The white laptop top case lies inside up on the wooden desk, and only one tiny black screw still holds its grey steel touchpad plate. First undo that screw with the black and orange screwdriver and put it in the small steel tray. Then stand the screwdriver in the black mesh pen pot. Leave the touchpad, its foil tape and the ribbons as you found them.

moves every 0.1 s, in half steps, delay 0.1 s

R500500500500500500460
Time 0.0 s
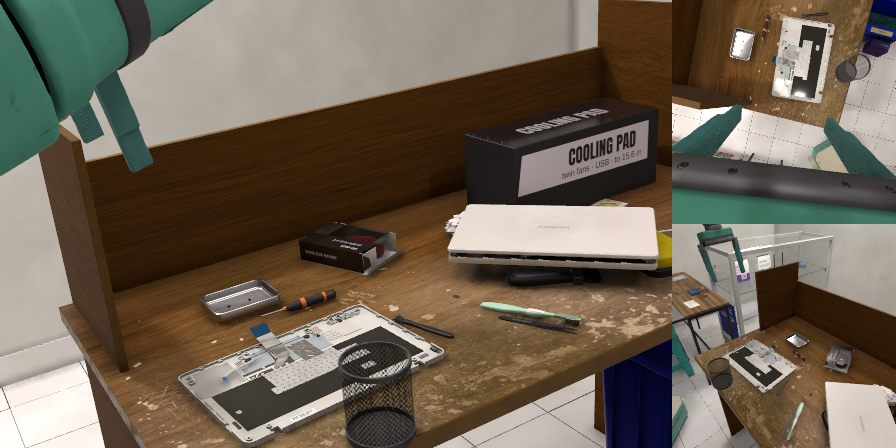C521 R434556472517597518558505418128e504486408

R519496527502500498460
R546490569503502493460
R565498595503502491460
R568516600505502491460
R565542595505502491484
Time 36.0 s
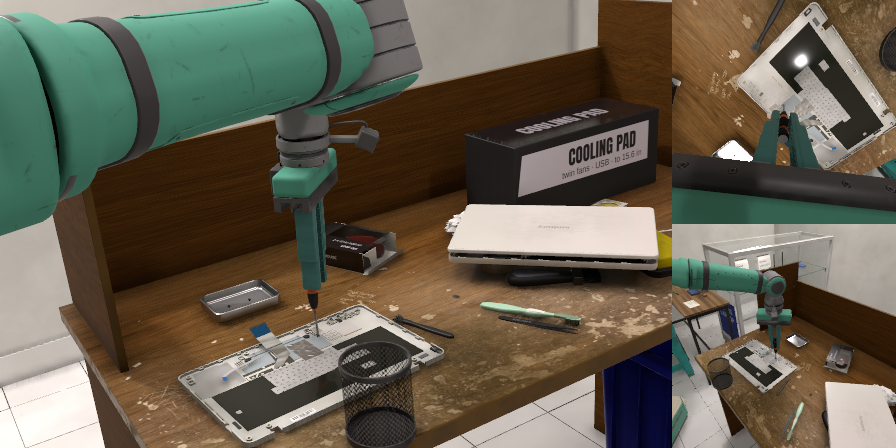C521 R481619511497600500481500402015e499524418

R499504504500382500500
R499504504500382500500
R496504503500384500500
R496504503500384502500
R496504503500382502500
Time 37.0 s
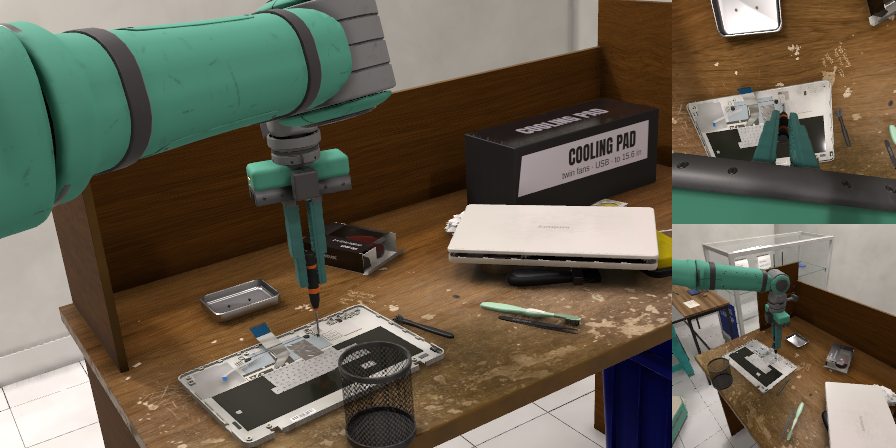C521 R480619512502600497592500538015e494526421

R497504496498382500500
R497504496498382500500
R499504496498384502500
R499504496500384502500
R501504496500382500500
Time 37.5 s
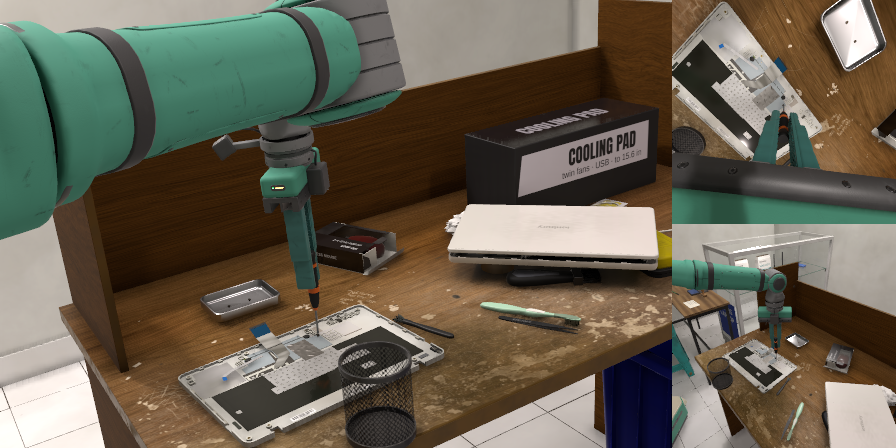C521 R479619512503600500511500599015e496526419

R501504496500382500500
R503504495500382500500
R503504495500382500500
R504504497500384498500
R504504497500386500500
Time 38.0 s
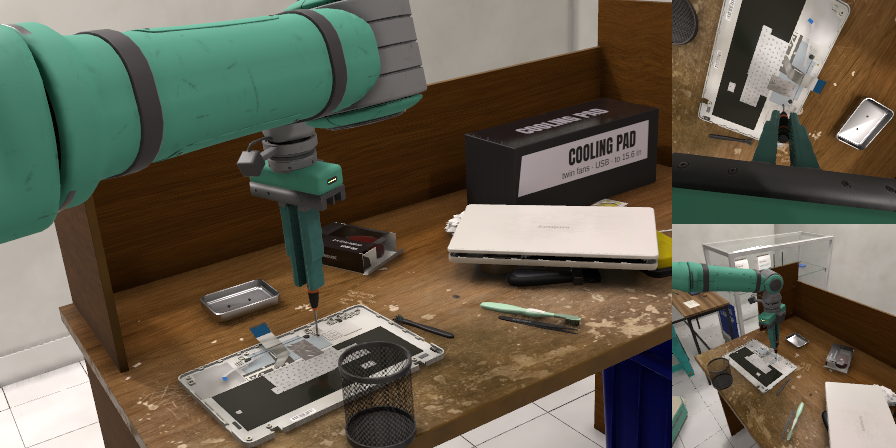C521 R479619510501600503418500557015e500526416

R504496499500422500500
R502486500500466500500
R500486500
hold
R500498500
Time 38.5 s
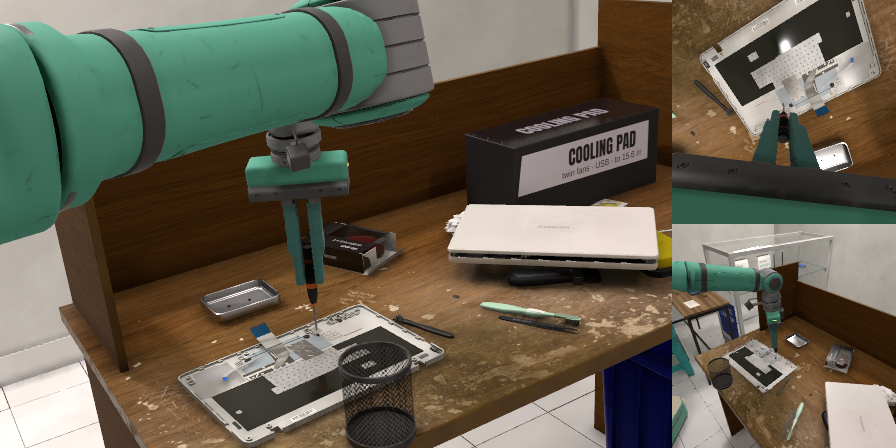C521 R480617510500600503400500504015e501526416

hold
R500498500500504500500
R500502502500540500500
R498506502500584500500
R496506503500608500500
R498502502500614500500
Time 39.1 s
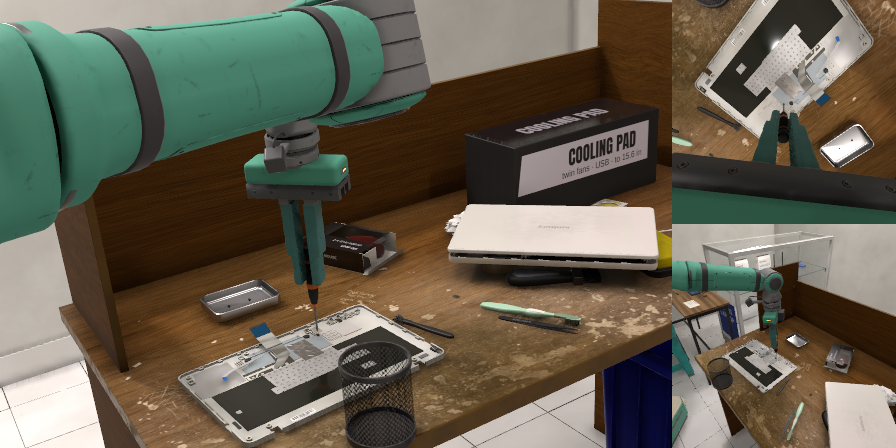C521 R480618510501600503410500544015e501525416

R499500504500614500500
R499500504500614500500
R499500504500614500500
R501498504500616500500
R501500504500616500500
